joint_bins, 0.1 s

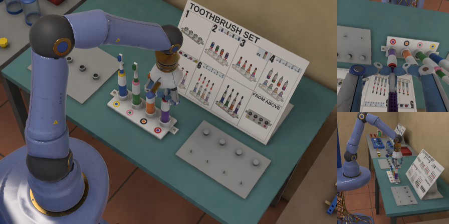R joints -30 17 -49 113 17 55 -94, 447 -78 1002, 2 1 -100, 40 92 2, 7, tips 0 -12 132, 9 5 132, -10 5 132. Torso joints 530. Base. Camera -285 -560 2186, 48 31 -82, 58 -81 4

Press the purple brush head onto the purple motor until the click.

129 129 129 129 129 126 127 0 128 122 131 134 133 133 122 133 134 128 128 128 128
